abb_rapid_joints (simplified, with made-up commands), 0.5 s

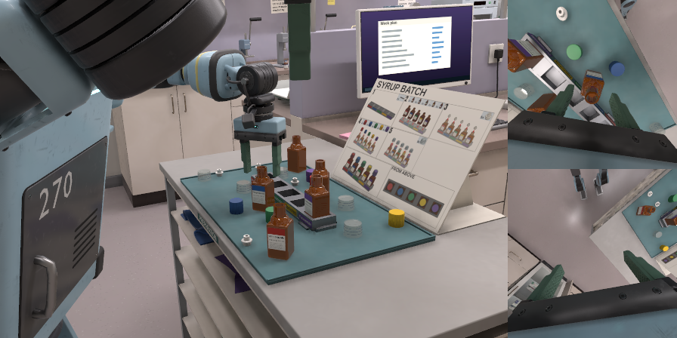R joints 126 18 -73 84 -69 115 -106, 425 -75 400, 0 0 -100, 0 100 0, 110. L joints 87 88 -77 123 -92 87 -79, 334 433 108, 1 0 -100, -91 41 -1, 66. Torso joints 494. Base. Camera 424 -631 457, -10 95 -31, 100 9 -5
T_ROB_R: MoveAbsJ [125.7,18.4,-73.0,83.9,-69.2,114.9,-106.5], v10, fine, tool0;
T_ROB_R: g_MoveTo 110.0;
T_ROB_L: MoveAbsJ [86.8,88.3,-77.2,123.0,-92.3,86.9,-79.4], v10, fine, tool0;
T_ROB_L: g_MoveTo 65.8;
Set_torso [494.4];
Set_base [0.0,0.0,0.0];

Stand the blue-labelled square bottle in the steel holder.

T_ROB_L: MoveAbsJ [82.2,87.5,-80.1,122.1,-96.7,80.6,-79.0], v100, fine, tool0;
Set_base [0.1,0.0,0.0];
